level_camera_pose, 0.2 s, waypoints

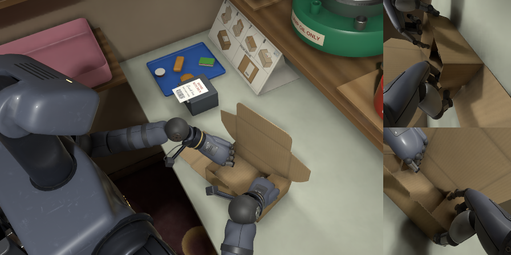R 95 1008 522, 7 99 11, 50 -13 85, 54, tips 17 4 124, 22 104 122, 6 40 64, -9 38 59, -21 38 54. L 16 1035 694, 41 81 41, -72 1 69, 0, tips 16 -37 106, 19 -50 108, 6 -45 61, -10 -43 56, -22 -41 51. Base. Camera 1064, -8 78 62, 100 10 0
R524752381507599511550487585054t500500500i500500500m500500500r500500500l500500500 L504759424541581541428501569000t500500500i500500500m500500500r500500500l500500500 B500500500

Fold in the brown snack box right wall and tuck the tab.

R523752379501600502540498592052t500501500m500500499l501500501 L504762424540582541428500569000t505482490i504517487m500501502l500500501
